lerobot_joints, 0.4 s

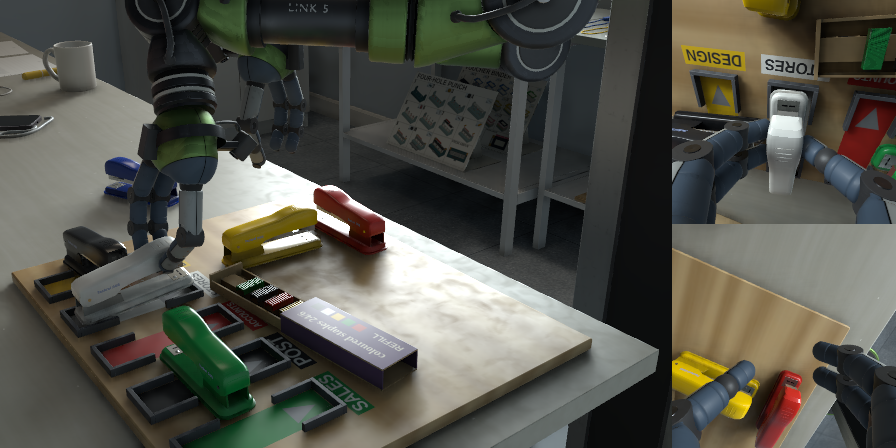R joints 20 -16 133 29 -89 137, 384 -277 856, 0 0 -100, -87 -49 0, 47, tips 0 -33 145, 12 32 147, -12 31 147. L joints -42 41 51 -31 -104 -47, 592 -160 818, 23 -15 -96, 1 99 -16, 20, tips 0 19 145, 12 -18 147, -12 -18 146. Torso joints 588. Camera 873 525 1160, -54 -74 -40, -80 59 -1
{"right_j1.pos": 20.3, "right_j2.pos": -15.8, "right_j3.pos": 132.7, "right_j4.pos": 29.2, "right_j5.pos": -88.5, "right_j6.pos": 137.3, "right_grip.pos": 37, "right_thumb_x.pos": 0.0, "right_thumb_y.pos": -32.6, "right_thumb_z.pos": 145.0, "right_index_x.pos": 11.5, "right_index_y.pos": 31.7, "right_index_z.pos": 146.6, "right_middle_x.pos": -11.5, "right_middle_y.pos": 31.2, "right_middle_z.pos": 146.7, "left_j1.pos": -42.2, "left_j2.pos": 41.0, "left_j3.pos": 50.9, "left_j4.pos": -31.4, "left_j5.pos": -103.7, "left_j6.pos": -47.0, "left_grip.pos": 16, "left_thumb_x.pos": 0.0, "left_thumb_y.pos": 19.3, "left_thumb_z.pos": 144.6, "left_index_x.pos": 11.5, "left_index_y.pos": -17.7, "left_index_z.pos": 146.7, "left_middle_x.pos": -11.5, "left_middle_y.pos": -17.6, "left_middle_z.pos": 146.5, "t1.pos": 588.1}

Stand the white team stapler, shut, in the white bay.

{"right_j1.pos": 20.3, "right_j2.pos": -15.9, "right_j3.pos": 132.8, "right_j4.pos": 29.2, "right_j5.pos": -88.5, "right_j6.pos": 137.3, "right_grip.pos": 37, "right_thumb_x.pos": 0.0, "right_thumb_y.pos": -32.7, "right_thumb_z.pos": 145.0, "right_index_x.pos": 11.5, "right_index_y.pos": 31.8, "right_index_z.pos": 146.5, "right_middle_x.pos": -11.5, "right_middle_y.pos": 31.8, "right_middle_z.pos": 146.5, "left_j1.pos": -43.3, "left_j2.pos": 38.2, "left_j3.pos": 54.1, "left_j4.pos": -34.2, "left_j5.pos": -101.7, "left_j6.pos": -44.4, "left_grip.pos": 4, "left_thumb_x.pos": 0.0, "left_thumb_y.pos": -0.9, "left_thumb_z.pos": 136.0, "left_index_x.pos": 11.5, "left_index_y.pos": 1.1, "left_index_z.pos": 139.8, "left_middle_x.pos": -11.5, "left_middle_y.pos": 0.4, "left_middle_z.pos": 139.5, "t1.pos": 588.1}
